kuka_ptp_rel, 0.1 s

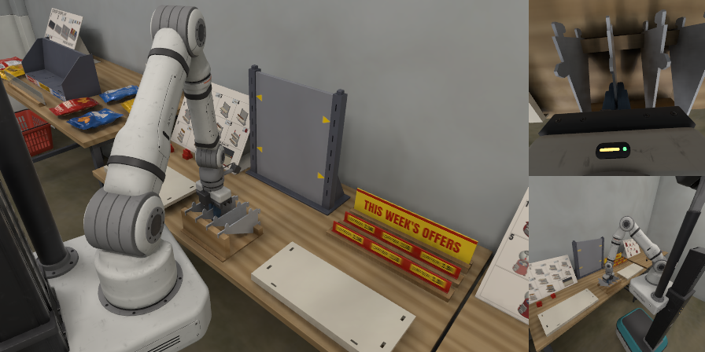R joints -43 44 125 0 11 30, 360 283 48, 0 0 -100, 24 -97 0, 3. Torso joints 515. Base. Camera -27 -592 810, 46 71 -54, 84 -54 0

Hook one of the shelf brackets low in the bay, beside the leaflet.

PTP_REL {A1 0.01, A2 -2.32, A3 0.71, A4 0.14, A5 1.55, A6 -0.15}
GRIP(0.0)
